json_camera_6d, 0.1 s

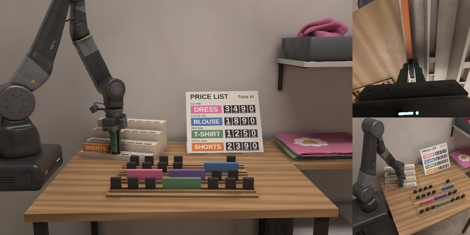R -227 113 1322, 2 98 20, 29 -20 94, 17. Base. Camera 1225, -1 -98 -20
{"arm": {"position": [-0.227, 0.113, 1.322], "rotation": [-0.958, -0.042, 0.284, 0.287, -0.200, 0.937], "gripper": 0.017}, "base": [0.000, 0.000, 0.000]}

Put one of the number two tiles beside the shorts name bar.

{"arm": {"position": [-0.227, 0.113, 1.323], "rotation": [-0.958, -0.043, 0.284, 0.286, -0.200, 0.937], "gripper": 0.024}, "base": [0.000, 0.000, 0.000]}
